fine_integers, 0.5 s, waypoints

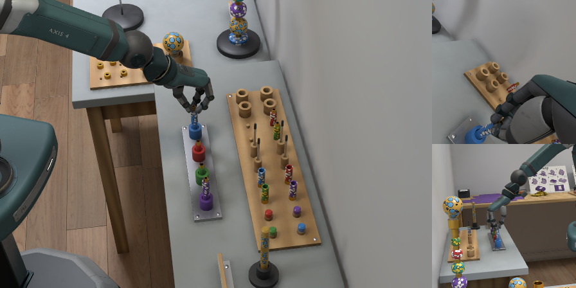R 449 270 94, 1 0 -100, 84 54 1, 0, tips 14 39 123, 24 52 125, 5 56 125. Base. Camera 835 -831 1210, -20 65 -73, 96 27 -2
44907,27015,9416,14968,27558,133,0,1437,3903,12337,2395,5165,12506,530,5639,12521,0,0,0

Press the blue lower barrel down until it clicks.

44897,27011,9595,14965,27616,1,0,1461,3745,12333,2400,5338,12533,527,5765,12545,12,0,-1
